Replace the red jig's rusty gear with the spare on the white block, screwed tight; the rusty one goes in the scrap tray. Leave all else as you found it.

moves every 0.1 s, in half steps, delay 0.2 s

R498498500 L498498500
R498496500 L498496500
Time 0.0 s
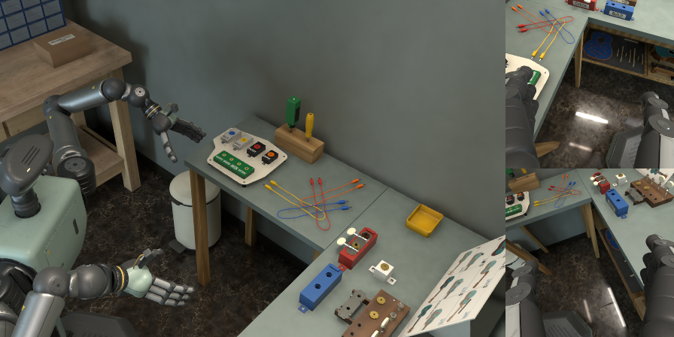C541 R455768462569553550553509416126t500425645i523574647m500574647r477574647e378766369 L451777604570557458452495413126t500576645i523426647m500426647r477426647e332770645

R498490500e500492500 L498490500e500492500
R496482499e498484500 L498482500e500482500
R496474499e498476500 L498474500e500474500
R498468498e502470500 L498466498e502470500
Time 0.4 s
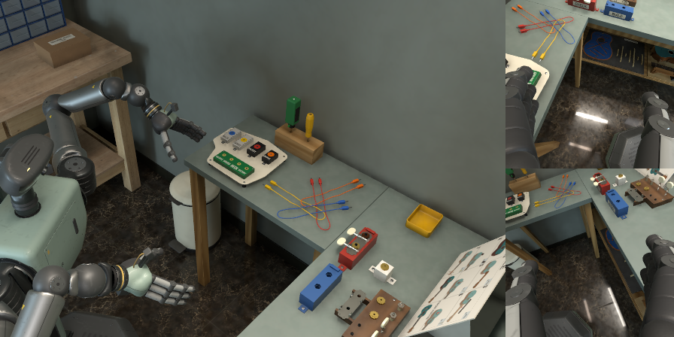C541 R455766462569553550554509416126t500425645i523574647m500574647r477574647e378764369 L451775604570557458452495413126t500576645i523426647m500426647r477426647e332768645

R498460498e504466501 L498460498e504466503
R498454500e504458501 L498452500e504460503
R498452500e502456500 L496452499e502456500
R498456500e500456500 L496456499e500456500
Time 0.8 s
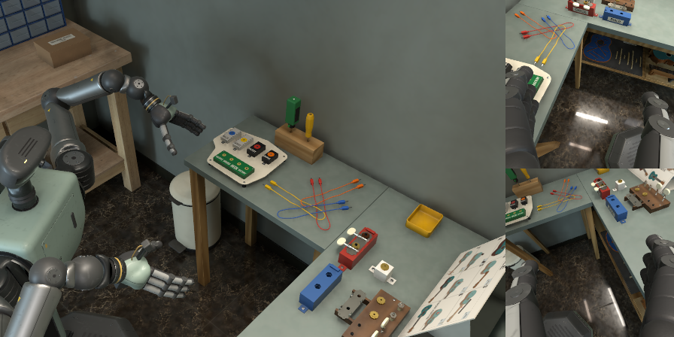C541 R455757462569553550554509416126t500425645i523574647m500574647r477574647e379756369 L451766604571557458452495413126t500576645i523426647m500426647r477426647e333760645

R498456500e500458500 L498456500e500456500
R498460500e500462500 L498460500e500462500
R498466500e500466500 L498464500e500466500
R496464499e500466500 L498464500e500466500
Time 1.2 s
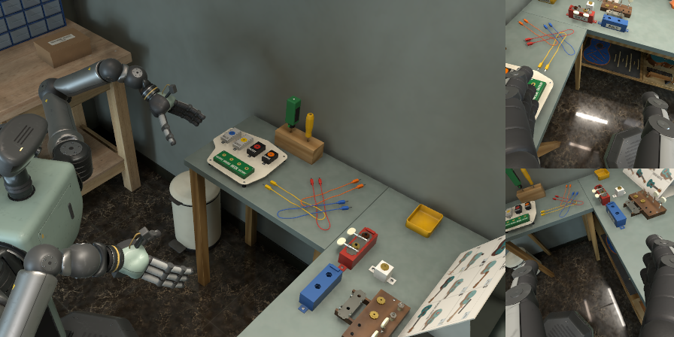C541 R455748462569553550554509416126t500425645i523574647m500574647r477574647e379747370 L451757604570557458452495413126t500576645i523426647m500426647r477426647e333751645

R496466499e500468500 L496468499e500468500
R498466500e500468500 L496466497e500466502
R498464498e500466500 L498462498e500464500
R498466498e500468500 L498466500e502466500
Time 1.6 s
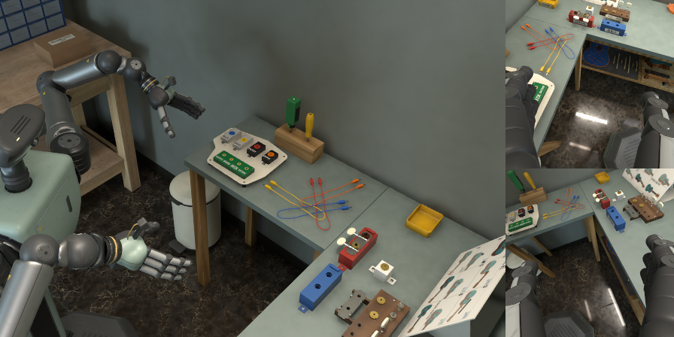C541 R455740462569553550554509416126t500425645i523574647m500574647r477574647e379739370 L451750604570557458452495413126t500576645i523426647m500426647r477426647e333744645

R498464500e500466500 L498464500e502466502
R496462499e500464500 L498462500e502464500
R496466499e500466500 L498464500e500466500
R498464500e500466500 L496464499e500466500
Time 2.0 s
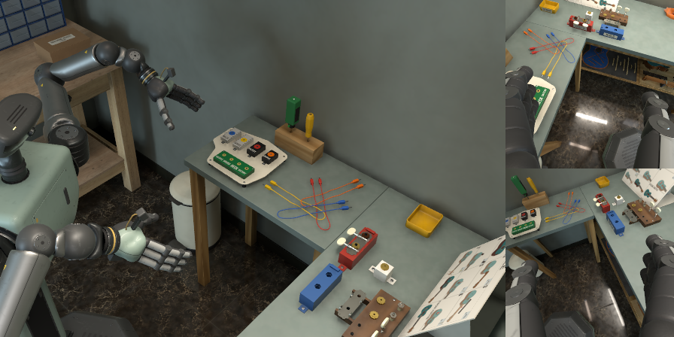C541 R455733462569553550554509416126t500425645i523574647m500574647r477574647e379731370 L451742604570557458452495413126t500576645i523426647m500426647r477426647e333736645

R498466500e500468500 L496466499e500468500
R498466500e500468500 L498466500e502468502
R496464499e500466500 L498464498e502466500
R496466499e500468500 L498466498e500468500
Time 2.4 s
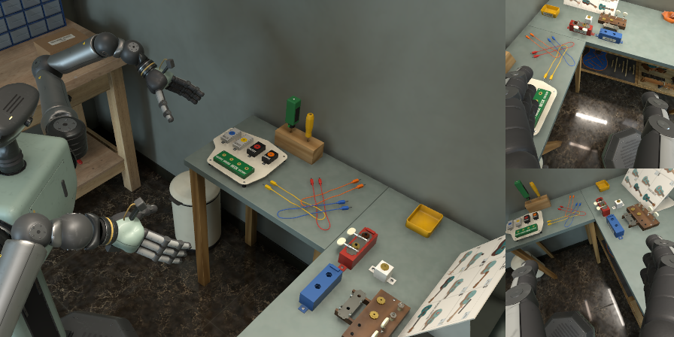C541 R455725462569553550553509416126t500425645i523574647m500574647r477574647e379724370 L451734604570557458452495413126t500576645i523426647m500426647r477426647e333729645

R498472498e500472498 L496472499e500470500
R498466498e500466498 L496466499e500466500
R498458500e500460500 L498458500e500458500
R496460499e500462500 L498458500e500460500
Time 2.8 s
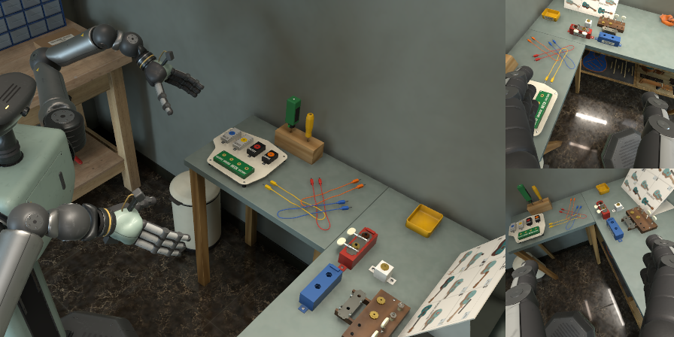C541 R455718462569553550554509416126t500425645i523574647m500574647r477574647e379717369 L451727604570557458452495413126t500576645i523426647m500426647r477426647e333721645

R496464499e500466500 L498462500e500464500
R498464500e502468500 L498466500e502468500
R498468500e500470500 L496470499e500470500
R498466500e500468500 L496466497e502470500
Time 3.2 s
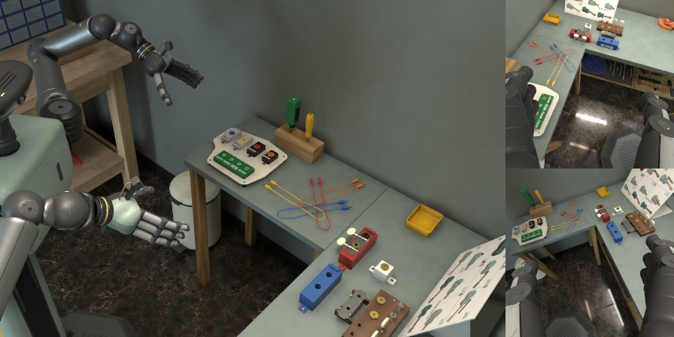C541 R455710462569553550553509416126t500425645i523574647m500574647r477574647e379709370 L451719604570557458452495413126t500576645i523426647m500426647r477426647e333713645

R496470497e500470500 L498468498e502470500
R496468497e500470498 L498468500e502468500
R498464500e500466500 L496464499e500464500
R498464500e500466500 L496464499e500466500
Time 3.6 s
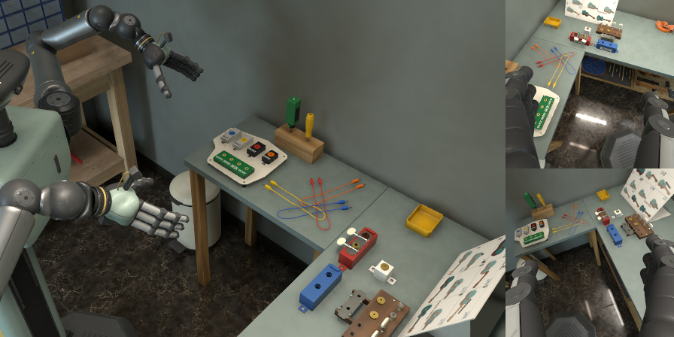C541 R455703462569553550553509416126t500425645i523574647m500574647r477574647e379702369 L451713604570557458452495413126t500576645i523426647m500426647r477426647e333707645

R496466499e500468500 L498466500e502468500
R496468499e500470500 L498468500e502470500
R498472500e500472500 L496470497e500470500
R498474500e500472498 L496472497e500470500
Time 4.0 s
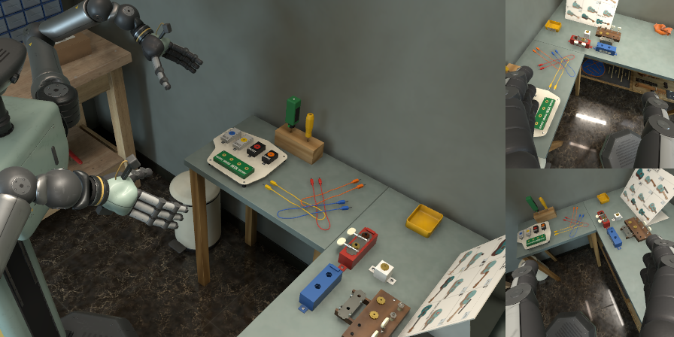C541 R455696462569553550553509416126t500425645i523574647m500574647r477574647e379695370 L451705604570557458452495413126t500576645i523426647m500426647r477426647e333700645

R496478497e496474497 L498478500e498472500
R496486497e496484497 L498486500e498482500
hold
hold
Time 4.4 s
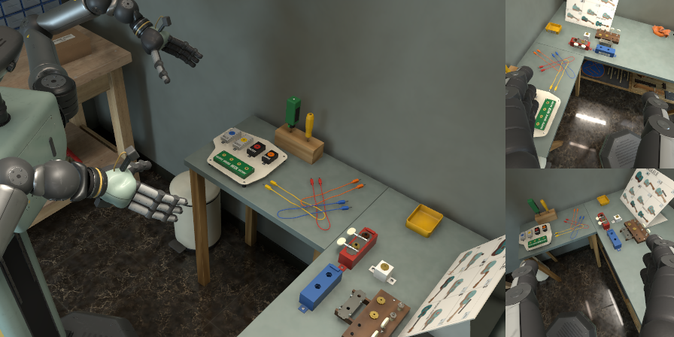C541 R455692462569553550553509416126t500425645i523574647m500574647r477574647e378690369 L451701604570557458452495413126t500576645i523426647m500426647r477426647e332694645

hold
Ri500503499r500503499
Ri500512495r500512495
Ri500518491r500518491
Ri500518490r500518490
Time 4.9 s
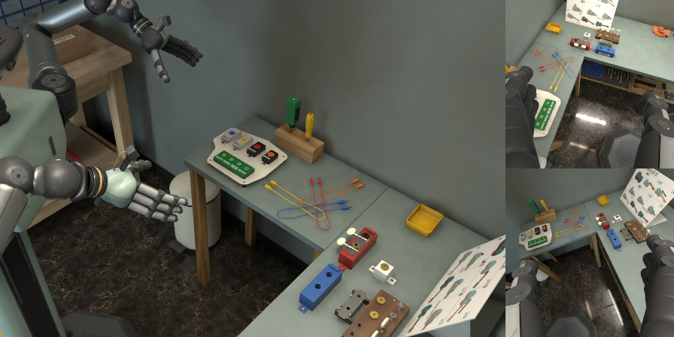C541 R455692462569553550553509416126t500425645i523578645m500574647r477578645e378690369 L451701604570557458452495413126t500576645i523426647m500426647r477426647e332694645

Ri500518487r500518487
hold
hold
hold
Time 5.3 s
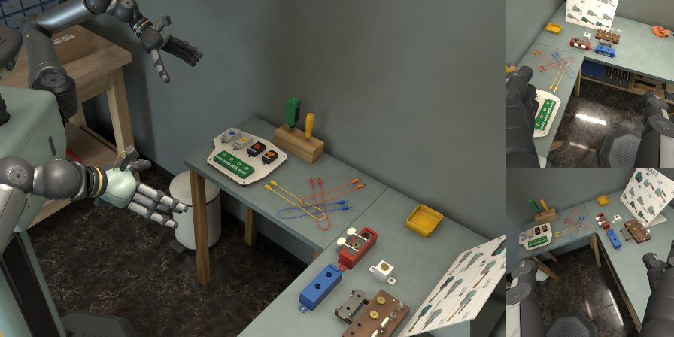C541 R455692462569553550553509416126t500424645i523600632m500574647r477600632e378690369 L451701604570557458452495413126t500576645i523426647m500426647r477426647e332694645

R506510499507506505500t500501500 L502506498493492503500t500499500i500501500m500501500r500501500
R515524496513512510500t500504500m500496500 L509516497485480508500t500496500i500504500m500504500r500504500
R521534493518516513500t500505500m500495500 L513526496478472511500t500495500i500505500m500505500r500505500
R526538492522518515500t500505500 L517532496476466515500t500498500i500501500m500501500r500501500
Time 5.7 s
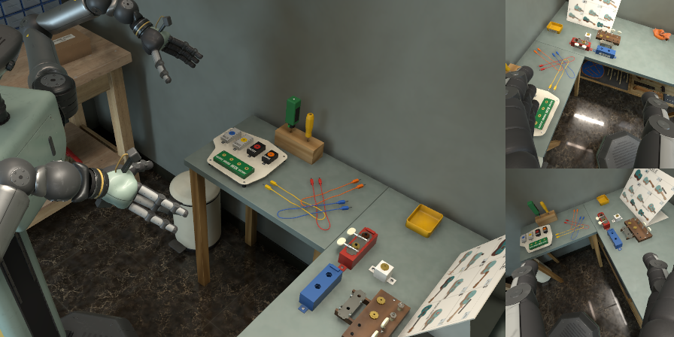C541 R457694462569553549549515414126t500426645i523602630m500572647r477602630e379691369 L452703604572557460458489410126t500574645i523428647m500428647r477428647e333695645

R526544492524522518500t500504500m500496500 L517532496471464516500t500495502i500502501m500502501r500502501
R524544491526522518500t500504500m500496500 L517532494471464516500t500499500i500503500m500503500r500503500
R521546493528524518500m500496500 L519534497471462516500t500496500i500504500m500504500r500504500
R520546491526524518500t500503500m500496500 L519534495471462516500t500496499i500504499m500504499r500504499
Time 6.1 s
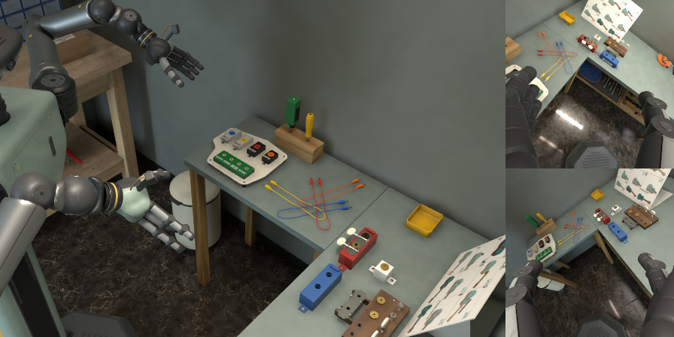C541 R463704460569554548532536413117t500432645i523602630m500566647r477602630e379696369 L457710603575557467485466407121t500570646i523431647m500431647r477431647e335696646

R515546492526522518500t500503500m500496500 L519534495471462516500i500504499m500504499r500504499
R511546492528524518500t500504500m500496500 L519534497472462514500t500497500i500504500m500504500r500504500
R507548491528524518500m500496499 L517536496472462514500t500494500i500505500m500505500r500505500
R503548490526524518500t500504499m500496499 L517536494471460516500t500496500i500505500m500505500r500505500e547498513
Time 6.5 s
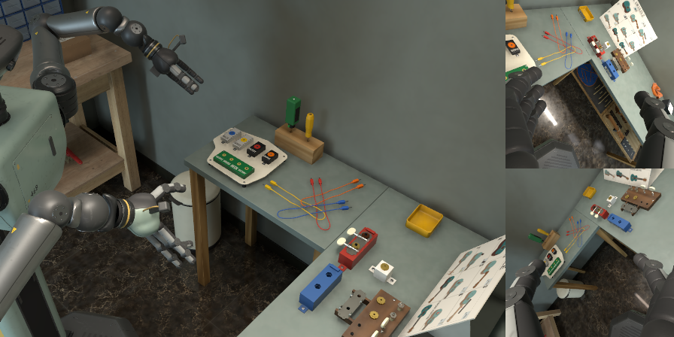C541 R467715458570554546510557418108t500436646i523602630m500561647r477602630e379702368 L462718603576560476516446417111t500566645i523437647m500437647r477437647e340694648

R500546490526524518500t500504500m500496500 L517534494471460516500t500494499i500505500m500505500r500505500
R497546491526524518500t500504499m500495500 L519534495474462514500t500493499i500505500m500505500r500505500
R493546493528522518500t500506500m500494500 L519534495474462514500t500492499i500505500m500505500r500505500
R491544491528522516500t500504500m500495500 L517534494472462514500t500492500i500505500m500505500r500505500
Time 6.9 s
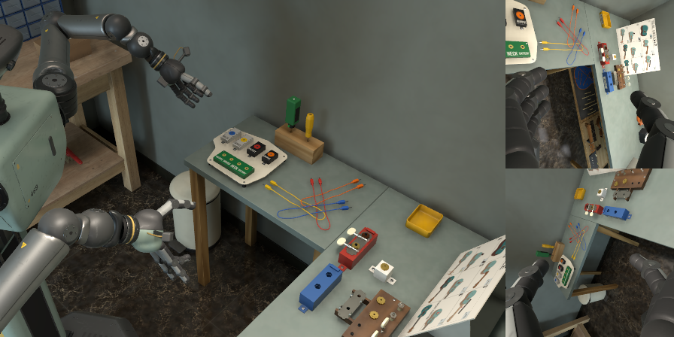C541 R468726457571555544487572432098t500440645i523602630m500556647r477602630e376707367 L466727602575564485545434440098t500559645i523443647m500443647r477443647e350694650

R487544490528524516500t500506500m500495500 L517536494472460514500t500494500i500505500m500505500r500505500
R485544492526524518500t500504500m500495500 L517534494472460514500t500499500i500505500m500505500r500505500
R485544490526524518500t500506500m500495500 L517534494474460514500t500497500i500505500m500505500r500505500
R483544491528524516500t500508500m500495500 L517536494474460514500t500498500i500505500m500505500r500505500
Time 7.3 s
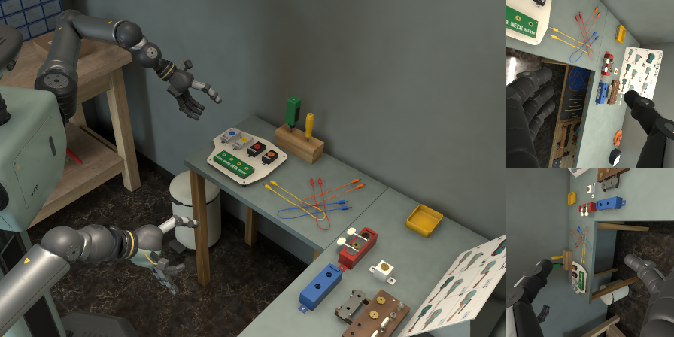C541 R466736455571555543466581452086t500446645i523602630m500549646r477602630e371711366 L471735601571570492565430472086t500552645i523449646m500449646r477449646e362694652

R479544491528524516500t500506499m500499500 L517534492474460514500t500494500i500505500m500505500r500505500
R477542491526524516500t500502500i500499501m500493500r500499501 L513534492474460514500t500496500i500505500m500505500r500505500
R477542491526524516500t500497500i500500499m500498500r500500499 L513532492476458515500t500494500i500505500m500505500r500505500
R477542492528524516500t500501500m500496496 L513532492476458513500t500492500i500505500m500505500r500505500
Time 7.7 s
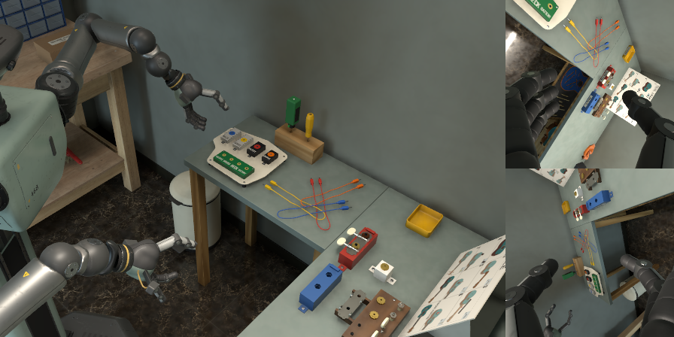C541 R462746453572556541449583477076t500452645i523602630m500545646r477602630e364713364 L475743600565576498576436507076t500549645i523455646m500455646r477455646e376697652

R477542491528524516500t500505498m500496493 L513532492476458513500t500491500i500505500m500505500r500505500
R477540492526522514500t500509494m500496493 L511530494478460513500t500492500i500505500m500505500r500505500
R482526495519516509500t500511489m500496493 L505518495484472510500t500496500i500505500m500505500r500505500
R488514496511510506500t500505494m500496494e494502499 L501508496491482507500t500495500i500505500m500505500r500505500e525502494
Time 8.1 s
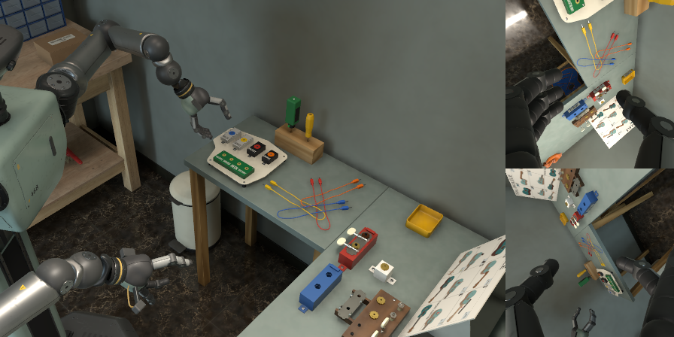C541 R458756451573556539437578505066t500455643i523598633m500538640r477598633e358715363 L478751598557582502574448542062t500540645i523460646m500460646r477460646e390702650

R490510497507506505500t500504494m500497495e494494499 L500504498493488503500t500498500i500501500m500501500r500501500e517496494
R490510497507506505500t500502496e498496500 L502504498495488503500t500494499i500503500m500503500r500503500e517490494
R492510497508506503500e492500499 L500506498495488505500t500499500i500500501m500500501r500500501
R492510497508506503500t500501500m500499500e494500499 L500504498495486505500t500497500i500502500m500502500r500502500e515488494
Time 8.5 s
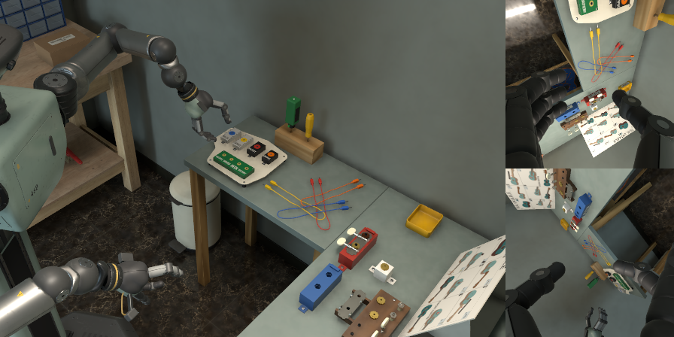C541 R456759450573557539434574514053t500463634i523598633m500534634r477598633e356714363 L478753598553584503571453553055t500537645i523464646m500464646r477464646e394702649

R490510497507506505500t500500504i500503497m500494498r500503497 L500506498495488503500t500500501i500501500m500501500r500501500
R488514498511510506500t500500499i500505496m500497497r500505496e498500502 L500506498491482505500i500502500m500502500r500502500e515482494
R482522497517516509500t500503497m500501500e488502500 L498512498489474508500t500501500i500501500m500501500r500501500
R481526495519518511500t500503497i500503497m500498499r500503497 L500510498486466510500e528468486
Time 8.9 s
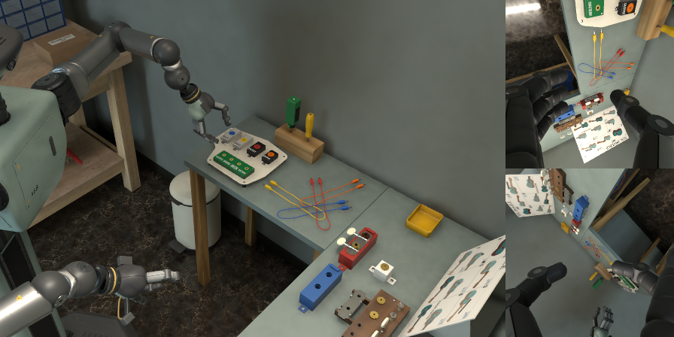C541 R454762450573557538433570524049t500464634i523598633m500530632r477598633e354714363 L479755597550587504566459562052t500535645i523465647m500465647r477465647e397700647

R479534493523520511500t500502496i500503497r500503497 L496514497486462514500e531464484
R477538492526522514500t500503497 L495514495483458516500e531466482
R475536492528524514500t500503498m500497499 L495512495483456516500e531466480
R475536492528526514500t500504499m500495499 L492510497485454516500e532466478
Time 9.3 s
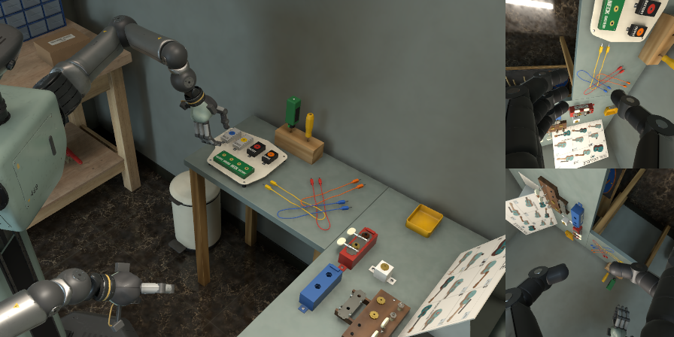C541 R450769448573557537432558545044t500467629i523599632m500529631r477599632e350714363 L479758596540592507549473583052t500536645i523466647m500466647r477466647e403693644

R479536493528524514500t500507500m500495500 L488510496485454516500e527468480
R481536493528524514500t500504500i500503497m500498499r500503497 L488508496485454516500e523472481
R481534493528526514500t500501500m500499500 L488504498487456516500e521472481
R483534493528526512500t500502500m500497500 L484504498487456516500e519476483
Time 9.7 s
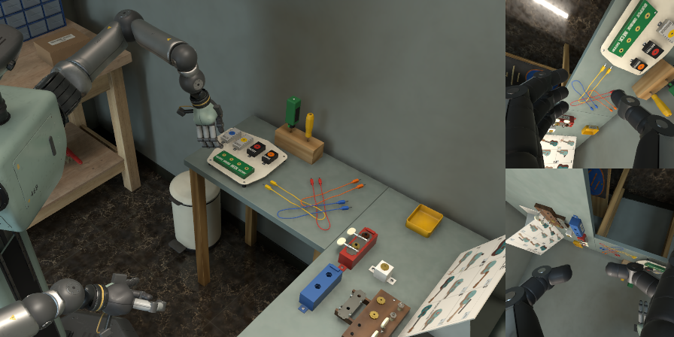C541 R446777447574558535438538568034t500473629i523599632m500524630r477599632e346715363 L477761596525596507519488597052t500536645i523466647m500466647r477466647e408686640

R485532494527524512500t500503500m500495500 L482502497487454516500e517478484
R484530496527522512500t500505500 L484502500489454517500e514480486
R486528496525520512500t500508500m500495500 L484500502490456515500e512484486
R490524497521520511500t500510500m500495500 L482498499492460515500e507486491
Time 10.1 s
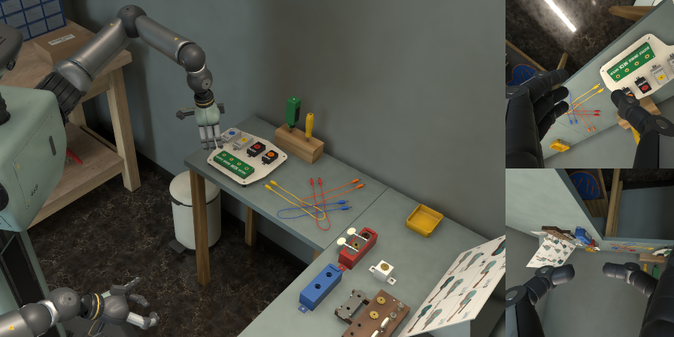C541 R442785445574558533449516585028t500475629i523599633m500521630r477599633e345716363 L473762595510599505485497599052t500536645i523466647m500466647r477466647e411681637

R490520497517516509500t500510500 L484498500492468511500e505490493
R492514497513512506500t500502499m500495500 L490498500495478507500e505494495
Rt500502499m500495500 L494498501497490504500e505496495
R498502502t500502500 L496500501500498502500
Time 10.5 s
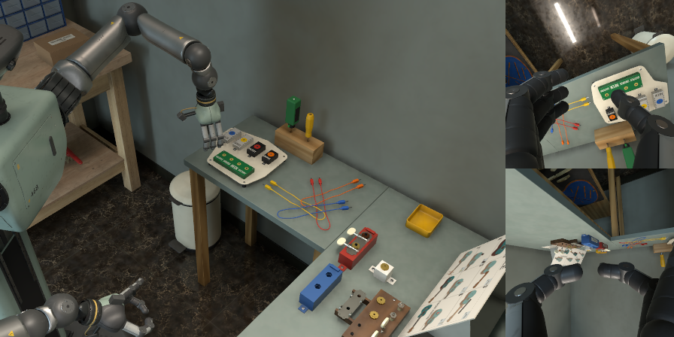C541 R441790444574559532460501592014t500484629i523599633m500515630r477599633e345718363 L471762595501600500461500592052t500536645i523466647m500466647r477466647e412679636

hold
Rt500500499m500498499 L498498500
R498498500t500500499m500500501
Rm500499500
R496496499t500502499i500502498m500496498r500502498 L496498499
